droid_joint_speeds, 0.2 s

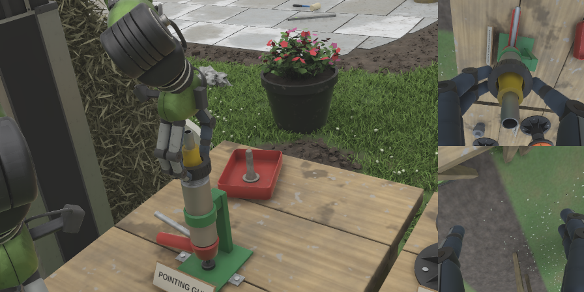R joints 18 43 35 -4 -112 -7, 611 -400 225, 8 -2 -100, 98 -20 8, 126, tips 0 -75 146, 12 74 147, -12 74 147. L joints -38 31 56 -29 -115 -50, 519 -54 230, 0 0 -100, -15 99 0, 49, tips 0 33 144, 12 -32 146, -12 -33 146. Torso joints 834. Camera 1039 -525 640, -61 63 -48, 75 65 -11

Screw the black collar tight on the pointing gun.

[0.00, 0.00, 0.00, 0.00, 0.00, 0.00, 0.00, 0.000, 0.000, 0.000, 0.000, 0.000, 0.000, 0.000, 0.000, 0.000, -0.09, -0.21, 0.35, -0.41, 0.44, -1.01, 0.73, 0.000, 0.018, 0.007, 0.000, -0.012, 0.005, 0.000, -0.016, 0.004, 0.000]
